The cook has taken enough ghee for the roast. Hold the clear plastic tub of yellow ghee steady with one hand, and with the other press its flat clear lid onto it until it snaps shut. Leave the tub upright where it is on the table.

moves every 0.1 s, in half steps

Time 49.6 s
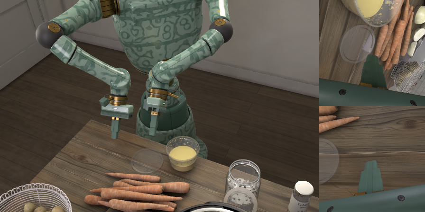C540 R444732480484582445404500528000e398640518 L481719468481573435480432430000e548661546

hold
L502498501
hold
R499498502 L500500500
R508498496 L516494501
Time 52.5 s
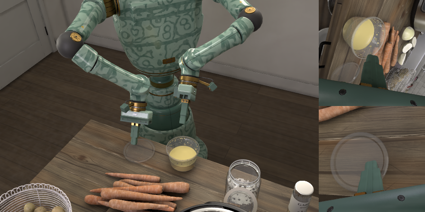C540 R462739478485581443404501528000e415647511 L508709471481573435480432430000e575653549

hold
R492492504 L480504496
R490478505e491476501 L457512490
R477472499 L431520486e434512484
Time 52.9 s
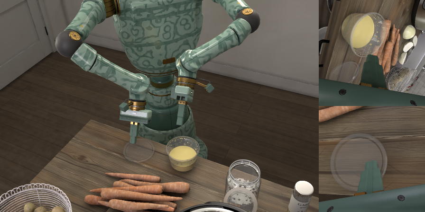C540 R461738479484582444404500528000e414645511 L506710470481573435480432429000e571654548

R463478496 L419528484e416518485
R456488494 L420544486
R451498494 L432564488
R456510492 L456580492
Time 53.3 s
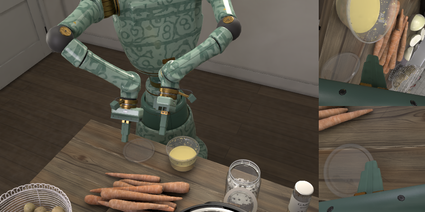C540 R452735477484582445404500528000e406642514 L489719466481573435480432430000e554660546

R466520495 L476590496
R482522498 L492580499
R494518500 L497566501
R499514502 L501546503
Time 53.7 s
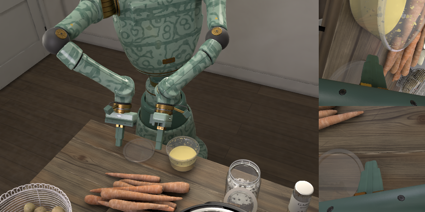C540 R447739476484582445404500528000e403645515 L485735465481573435479432430000e545671549

R502512501e508502496 L501534503
R500508500e512500496 L502522501
R500506500 L502516501
L499508502
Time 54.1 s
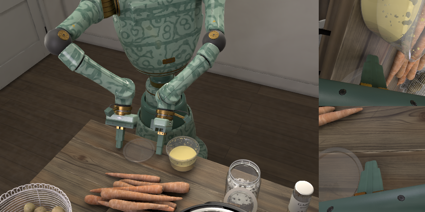C540 R447741476484582445404500528000e404645515 L486741465481573435479432430000e543675550

hold
hold
hold
R499500502
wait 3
R506500500 L497500503
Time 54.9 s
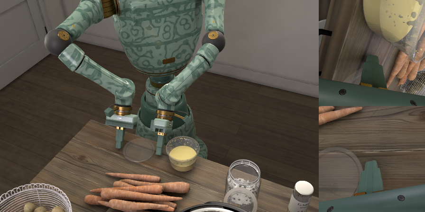C540 R447741476484582445404500528000e404645515 L486741466481573434479432430000e543675550

R514500496 L487502506
R518500496 L481502506
R516500497 L484502505
R514500496 L484502505
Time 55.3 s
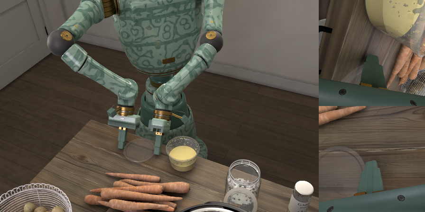C540 R449741476483582445404499529000e407646514 L484742466482573434479432430000e541675551

hold
L485502506
hold
hold
hold
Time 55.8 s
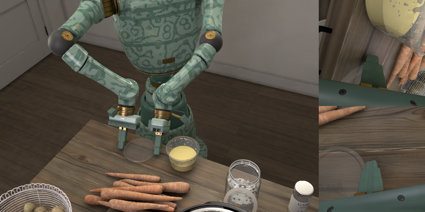C540 R450741476482582445404498530000e408646513 L484742466483573434479432430000e540675551

R511480497 L485480506
R511456497 L485456506
R512426496 L485426506
R516410497499494496500 L489410507501500503500
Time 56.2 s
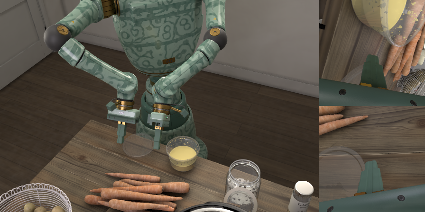C540 R450731476482582446404498529000e405641514 L484732466483573434479432430000e544671549

R529406489499492496500e491442509 L504404501
R547414480499492497500e512446502 L521416494501500504500
R573440470499490497500e544466489 L547444486501498504500
R592468463497490497500 L568472478501496504500
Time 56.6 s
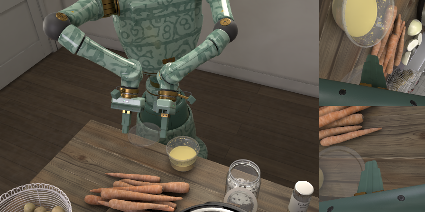C540 R459717472484582445403498526000e407631515 L493717463486573433482432429000e553661546

R601488457497490495500 L578492475501496504500
R603496456499490496500 L578498473501496504500e549496506
R602500458499488497500 L578504473501496504500
R599504461497488497500 L576504475501496503500
